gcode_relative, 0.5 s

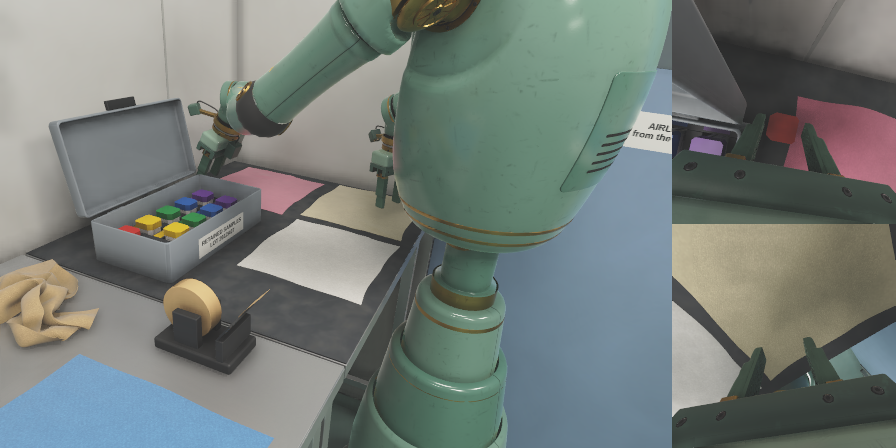R 264 -69 60, 0 0 -100, 0 -100 0, 49. L 610 202 68, 39 17 -91, 40 -92 0, 47. Base. Camera -351 743 455, 63 -66 -42, -69 -72 9

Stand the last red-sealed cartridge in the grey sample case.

T2 G91 G1 X-0.3 Y0.0 Z-11.7 A-0.5 B0.0 C-0.5 S47.0
